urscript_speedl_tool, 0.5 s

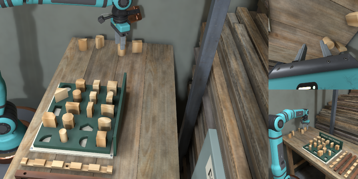R -38 685 1086, 0 100 -1, -46 1 89, 46. Camera 791, 3 67 75, 100 -4 0

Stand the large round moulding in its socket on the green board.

speedl(in_tool([-0.047, 0.092, 0.038, 0.00, 0.01, 0.42]), a=5)
rq_move(148)
